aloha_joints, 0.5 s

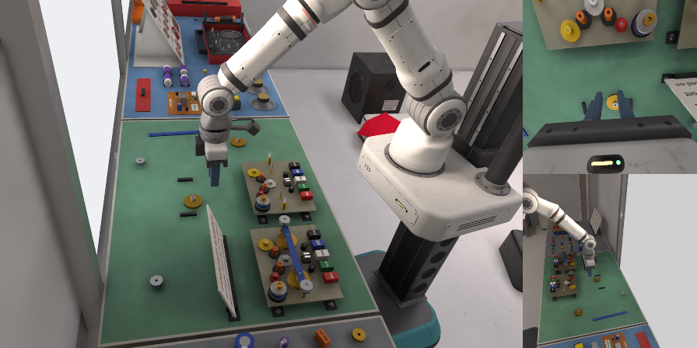R joints 8 38 99 0 44 2, 606 -82 75, -2 0 -100, 18 98 -1, 26. Torso joints 531. Base. Camera 852 659 730, -35 -69 -63, -92 37 10
[0.146, 0.660, 1.733, -0.007, 0.763, 0.041, 0.24, 0.531, 0.000, 0.000, 0.000]

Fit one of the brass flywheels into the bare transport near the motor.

[0.133, 0.801, 1.543, -0.005, 0.807, 0.053, 0.24, 0.531, 0.000, 0.000, 0.000]
